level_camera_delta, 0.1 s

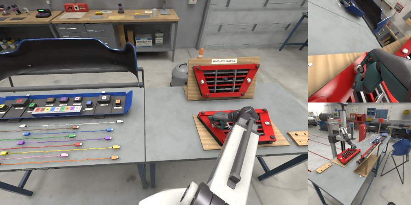R 392 749 498, 0 100 0, -69 0 72, 11, tips 16 26 104, 17 71 105, 7 33 75, -8 29 67, -17 30 60. Base. Head -3 47. Camera 803, 0 73 68, 100 0 0

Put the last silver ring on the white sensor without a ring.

R500500500500500500496t500503500i500497499m500501502r500500501l500501503 B500500500
